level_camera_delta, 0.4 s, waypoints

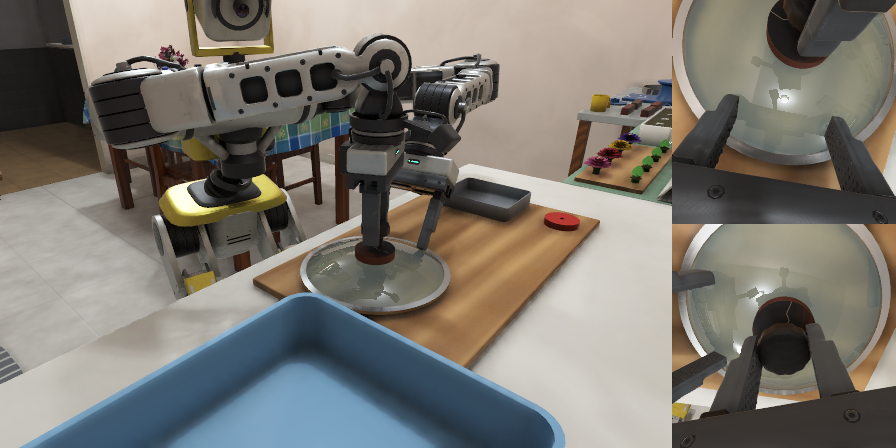R 50 260 552, 0 100 0, -32 0 -95, 36. L 88 298 612, -31 82 -49, -85 -1 53, 70. Base. Camera 339, 0 42 91, 100 1 0

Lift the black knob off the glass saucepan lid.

R495485495500501500464 L498495496506500496499 B500500500
